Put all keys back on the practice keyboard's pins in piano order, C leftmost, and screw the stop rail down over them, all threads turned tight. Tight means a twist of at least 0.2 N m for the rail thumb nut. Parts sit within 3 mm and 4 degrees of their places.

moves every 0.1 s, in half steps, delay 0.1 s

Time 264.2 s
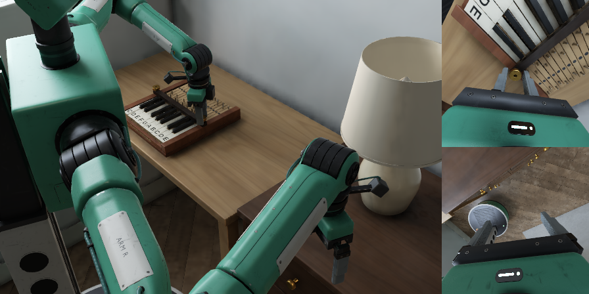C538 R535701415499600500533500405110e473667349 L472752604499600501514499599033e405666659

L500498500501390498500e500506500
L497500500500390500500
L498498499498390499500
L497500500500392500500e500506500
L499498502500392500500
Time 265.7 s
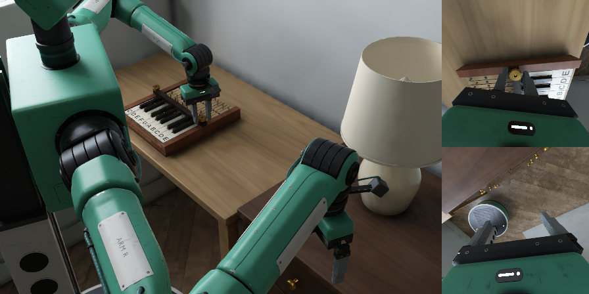C538 R535701415499600500533500405110e473667349 L472752604499600501406500466025e404670659

L500498500500594500500e504494501
L500498500498608499493
L500498500500610500504e503490503
L500498500500610500500
L500498500500608500500
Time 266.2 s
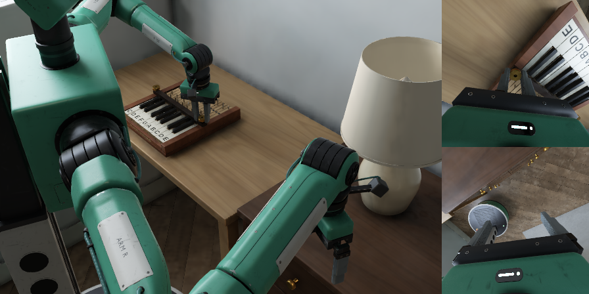C538 R535701415499600500533500405110e473667349 L472752604499600501415499553024e404668659

L500498500500610500500e504492501
L500498500500610500500
L500498500500610500500e503488503
L500498500500610500500
L500498500500610500500
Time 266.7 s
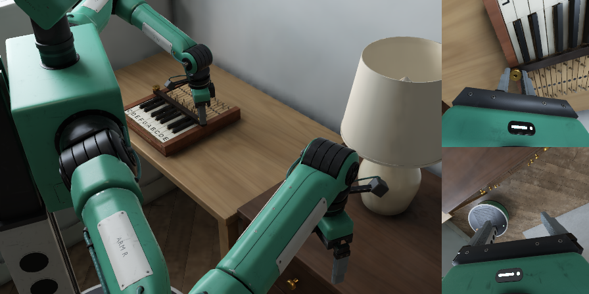C538 R535701415499600500533500405110e473667349 L472752604499600501502499600024e405666659

L498498499500610500500e504492501
L498498499500610500500
L498498499500610500500
L498498499500610500500e504490501
L498498499499610502500
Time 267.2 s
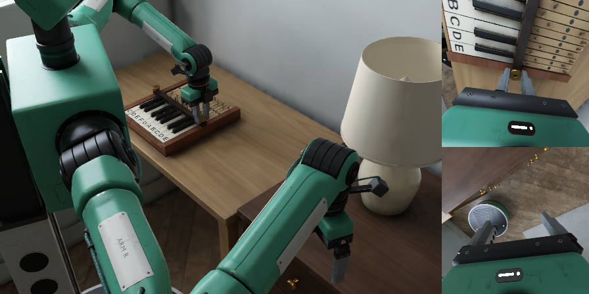C538 R535701415499600500533500405110e473667349 L472752604500600501581499558024e406665659

L498498499499610502500
L498498499500610500500e504492501
L498498499500610500500
L498498499500608500500
L497498500500610500500e508490496
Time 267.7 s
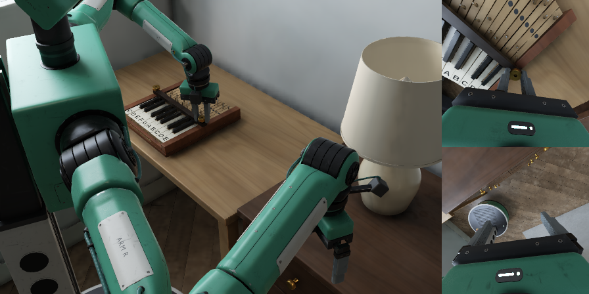C538 R535701415499600500533500405110e473667349 L473752604500600501592500460024e406663659

L497498500500610500500
L497498500502608501500
L497498500502610501500
L498498499500610500500e510488498
L497498500500602500500
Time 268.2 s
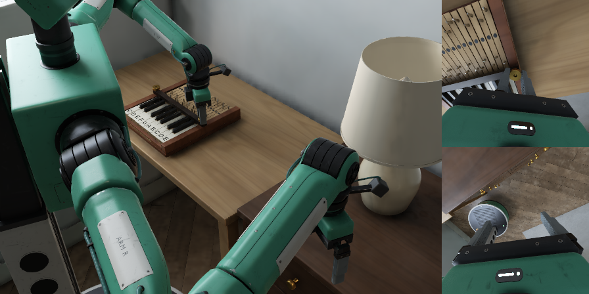C538 R535701415499600500533500405110e473666349 L473752604500600501514501401024e407661659

L497498500502566501500
hold
L497498500500504500500
hold
hold
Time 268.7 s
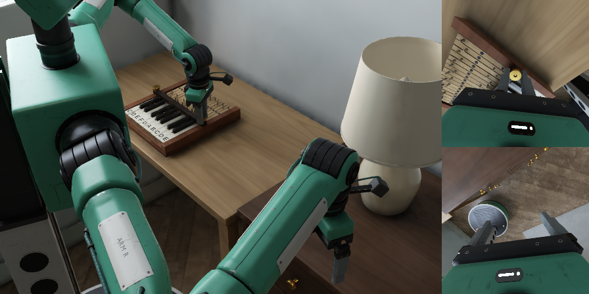C538 R535701415499600500533500405110e473667349 L473752604500600501465501406024e408660659

L497498500500484500510
L497498500500462500509
L497498500500430500500
L500500500500406500500e503506500
L500500500500394500500
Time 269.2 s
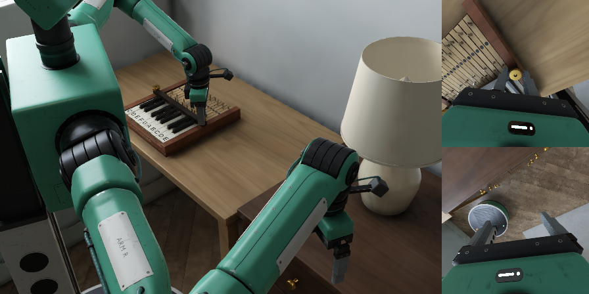C538 R535701415499600500533500405110e473667349 L472752604499600501512501401033e408661659

L498498499500390500500
L497498500501390498500e497504500
L497500500501392498500
L500498500498390499500
L497500500498388499500e497506500
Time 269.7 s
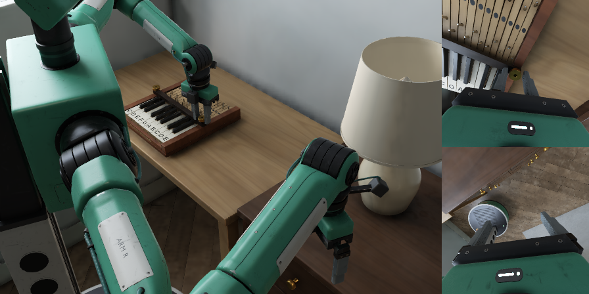C538 R535701415499600500533500405110e473667349 L473752603500600501591501459033e407663659

L497500500500390500500
L498498499500392500500
L499498502500392500500
L499498502501390498500e500504500
L497500500501390498500
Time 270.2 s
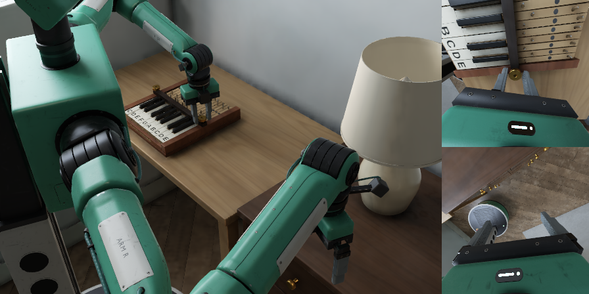C538 R535701415499600500533500405110e473667349 L473752604499600501588500548033e406665659

L498500499500390500500
L498500499500390500500e499506502
L497498500501392498500
L497498500501390498500
L497498500500390500500e500506500
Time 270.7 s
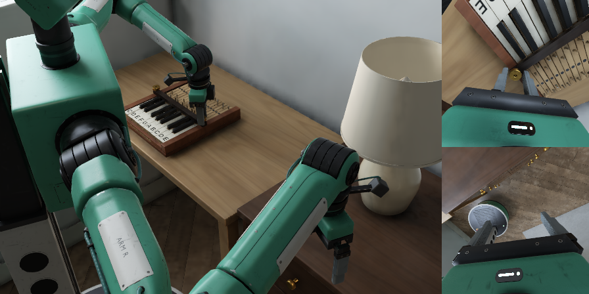C538 R535701415499600500533500405110e473667349 L472752604500600501493499600033e405667659

L500500500498390499500
L500498500498392499500
L497498500500390500500e500504500
L497498500500390500500
L498498499500392500500
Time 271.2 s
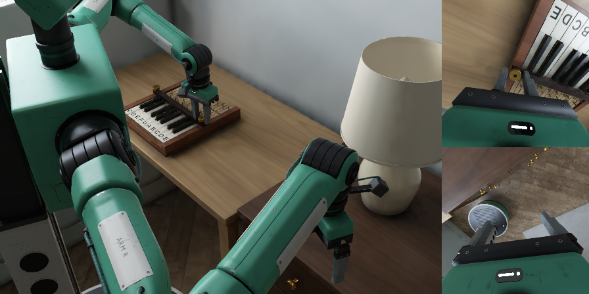C538 R535701415499600500533500405110e473667349 L473752604500600501416499554033e404668659

L498500499500392500500e503504500
L497500500500390500500
L499498502500398500500
L497500500500436500500
L497500500500476500500
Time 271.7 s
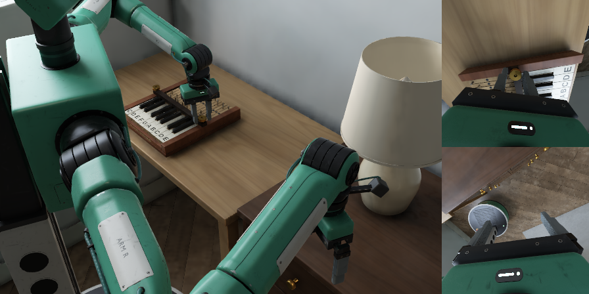C538 R535701415499600500533500405110e473667349 L473752604500600501407500462033e403670659

hold
L500498500
L500498500500504500485
L498498499500518500500
L499498502501536498500
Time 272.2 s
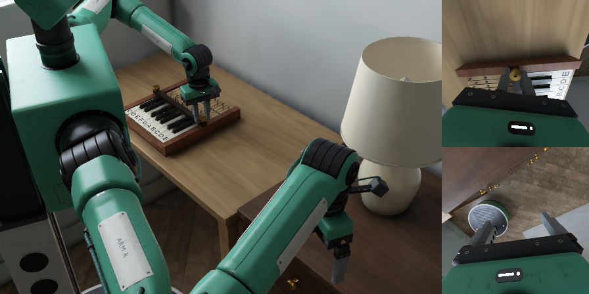C538 R535701415499600500533500405110e473667349 L472752604499600501408500460025e403671659

L499498502500564500500e506494499
L499498502500590500493
L499498502500602500504
L500498500500604500500e507490501
L500498500500602500500
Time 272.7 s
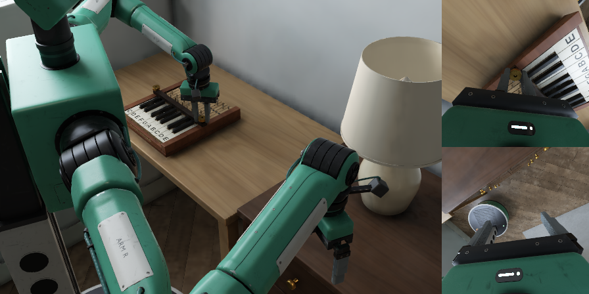C538 R535701415499600500533500405110e473667349 L472752604499600501405499532025e404670659

L500498500500604500500
L500498500500602500500e503490503
L500498500500602500500
L500498500500604500500
L500498500498602499500
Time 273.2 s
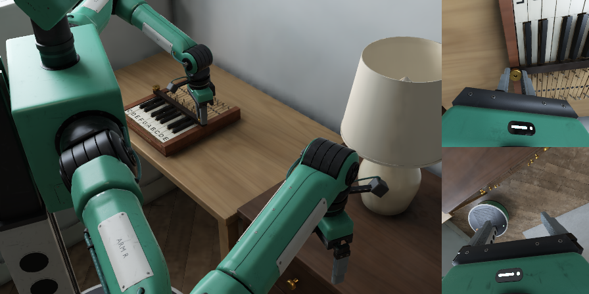C538 R535701415499600500533500405110e473667349 L472752604499600501481499598025e405667659

L500498500498604499500e502490501
L500498500500604500500
L500498500500602500500
L500498500500602500500e504492501
L498498499500604500500
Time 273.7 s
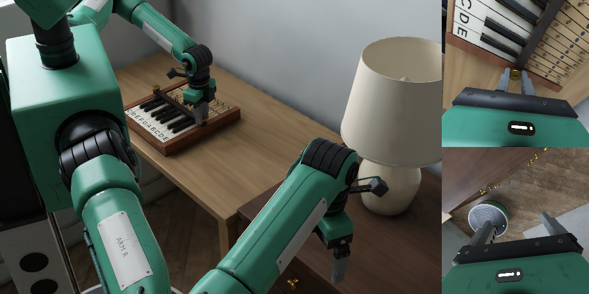C538 R535701415499600500533500405110e473667349 L472752604499600501563499578025e406666659

L498498499500604500500
L498498499500604500500e507488501
L498498499500602500500
L498498499500602500500
L498498499499604502500
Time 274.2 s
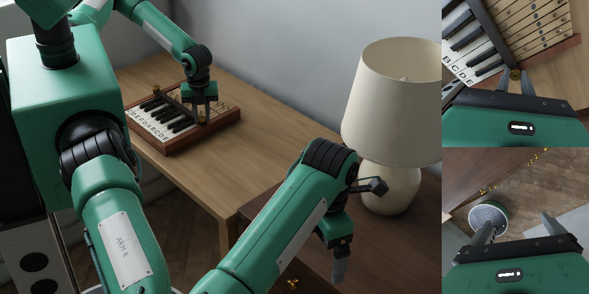C538 R535701415499600500533500405110e473667349 L473752604500600501600500492025e407664659

L498498499499604502500e507492501
L498498499500602500500
L497498500500602500500
L497498500500598500500e508490496
L497498500500574500500
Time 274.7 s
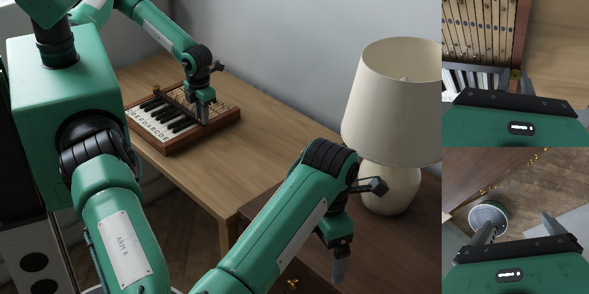C538 R535701415499600500533500405110e473667349 L473752604500600501543501410025e407661659

L498498499500546500500
L497498500500534500500
L497498500500532500500
L497498500500532500500
L497498500500532500500
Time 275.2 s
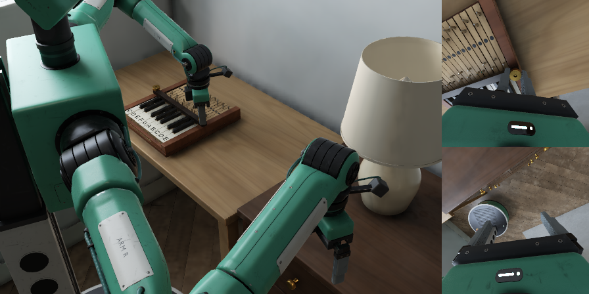C538 R535701415499600500533500405110e473667349 L473752604500600501508501400025e408661659

L497498500500530500500
L497498500500532500500
L497498500500532500500
L497498500500532500500
L497498500500532500500e507494498
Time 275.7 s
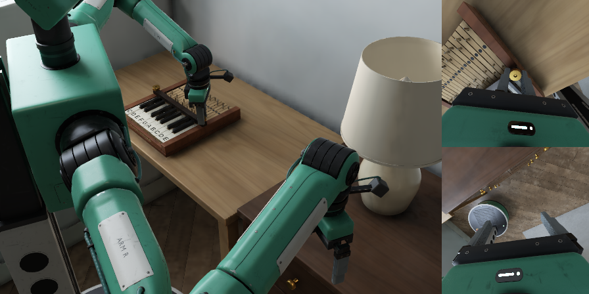C538 R535701415499600500533500405110e473667349 L473752604500600501482501402025e408661659

L497498500500530500500
L497498500500520500500
L497498500500500500500
hold
hold
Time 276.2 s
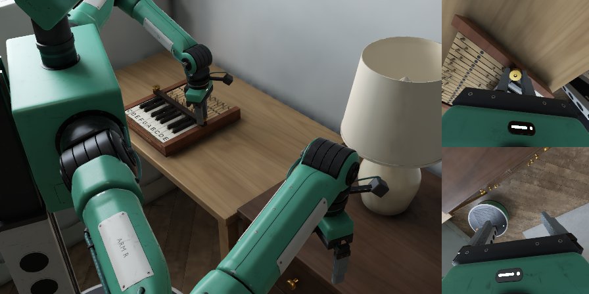C538 R535701415499600500533500405110e473667349 L472752604500600501468501405025e408660659

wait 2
L497498500500502500500
L497498500500514500500
L497498500500528500500
L500498500500524500500
L500498500
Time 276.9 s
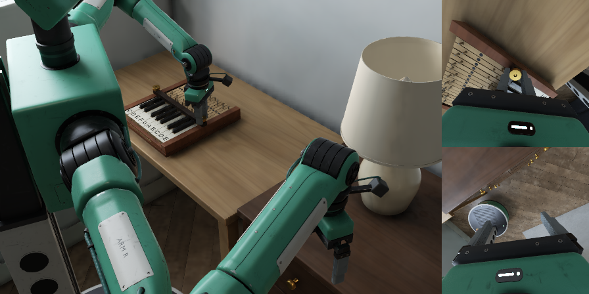C538 R535701415499600500533500405110e473667349 L472752604500600501458500409025e408660659

hold
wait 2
L500498500500502500515
hold
hold
L497500500
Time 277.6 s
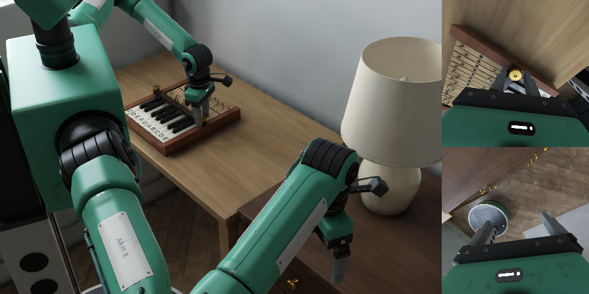C538 R535701415499600500533500405110e473667349 L473752604499600501456500410040e408660659

hold
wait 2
L497492500500500500520
L497482500
L497456500
L494432498
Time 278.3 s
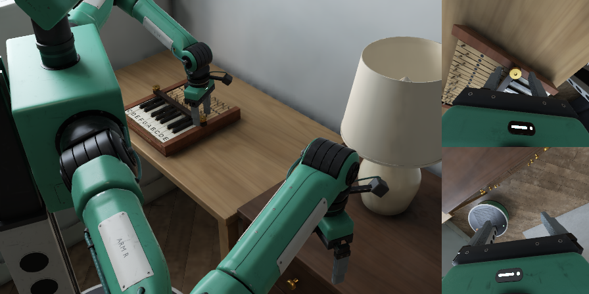C538 R535701415499600500533500405110e473667349 L472749604499600501455500410060e407660659

L483412489e474472500
L469402478e469470500
L458408469e470476499
L454424465500500500500e476482498
L466448475
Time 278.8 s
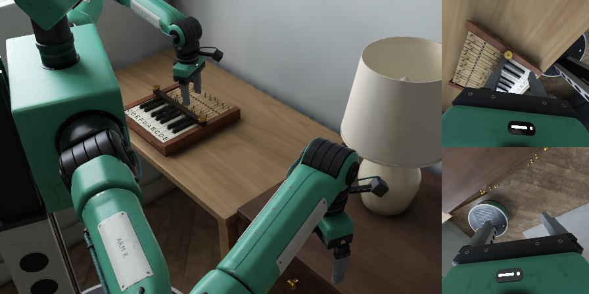C538 R535701415499600500533500405110e473667349 L465724597500600501455501410060e398652659

L483472489
L493490496
hold
hold
hold
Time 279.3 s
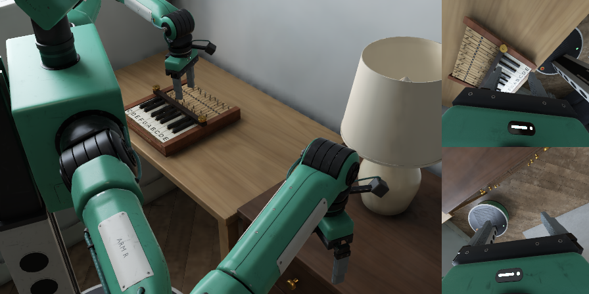C538 R535701415499600500533500405110e473667349 L463721596500600500456500410060e396652659

hold
hold
hold
hold
hold
